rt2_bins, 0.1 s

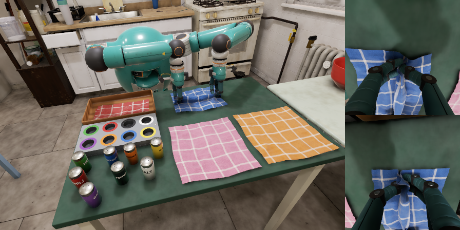R 449 123 22, 3 -1 -100, -100 3 -3, 0, tips 0 0 144, 12 8 147, -12 12 144. L 457 306 22, 4 0 -100, 100 -2 4, 0, tips 0 1 144, 12 -7 148, -12 -14 143. Base. Camera 1132 -19 480, -78 12 -61, 20 98 -6

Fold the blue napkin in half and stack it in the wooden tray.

0 128 128 128 128 128 128 227 128 110 133 128 144 131 128 140 130 128 128 128 128 128 128 225 128 144 133 128 111 132 128 119 130 128 128 128
